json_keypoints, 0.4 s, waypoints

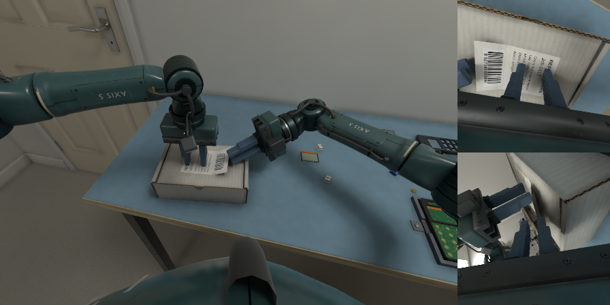R 455 18 92, -41 86 -31, 0 -34 -94, 13. L 448 110 76, 1 1 -100, 1 100 1, 28. Base. Head 4 46. Camera 109 6 460, 69 5 -72, 7 -100 0
{"right": {"points": [504.5, -84.9, 128.7, 455.1, 23.6, 107.4, 455.1, 12.4, 76.1]}, "left": {"points": [447.7, 109.3, 196.5, 448.6, 134.2, 76.7, 448.0, 86.1, 76.3]}, "base": [0.0, 0.0, 0.000], "head": [0.072, 0.802]}

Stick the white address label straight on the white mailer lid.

{"right": {"points": [498.9, -149.2, 160.7, 451.1, -39.9, 139.5, 450.8, -51.1, 108.3]}, "left": {"points": [448.4, 98.8, 209.2, 448.9, 124.2, 89.5, 448.4, 76.2, 89.0]}, "base": [0.0, -0.4, 0.000]}
